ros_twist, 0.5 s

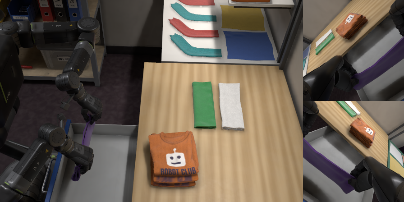R 385 -231 872, -18 -1 -98, 98 9 -18, 0, tips 15 33 124, 21 48 125, 3 47 126, -12 47 121, -28 49 109. L 386 -19 874, -17 1 -98, -98 9 17, 2, tips 15 -31 124, 21 -47 125, 3 -47 126, -13 -47 121, -28 -49 109. Base. Camera 684 -939 2009, -3 68 -74, 100 4 0

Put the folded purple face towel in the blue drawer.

right_twist: {linear: {x: -0.079, y: -0.034, z: -0.082}, angular: {x: -0.01, y: 0.04, z: 0.00}}
right_gripper: {position: 0.000}
right_thumb: {thumb_x: 0.000, thumb_y: 0.000, thumb_z: 0.000}
right_index: {index_x: 0.000, index_y: 0.000, index_z: 0.000}
right_middle: {middle_x: 0.000, middle_y: 0.000, middle_z: 0.000}
right_ring: {ring_x: 0.000, ring_y: 0.000, ring_z: 0.000}
right_little: {little_x: 0.000, little_y: 0.000, little_z: 0.000}
left_twist: {linear: {x: -0.079, y: -0.035, z: -0.083}, angular: {x: 0.00, y: 0.05, z: 0.00}}
left_gripper: {position: 0.000}
left_thumb: {thumb_x: 0.000, thumb_y: 0.000, thumb_z: 0.000}
left_index: {index_x: 0.000, index_y: 0.000, index_z: 0.000}
left_middle: {middle_x: 0.000, middle_y: 0.000, middle_z: 0.000}
left_ring: {ring_x: 0.000, ring_y: 0.000, ring_z: 0.000}
left_little: {little_x: 0.000, little_y: 0.000, little_z: 0.000}
cmd_vel: {linear: {x: 0.000, y: 0.000}, angular: {z: 0.000}}
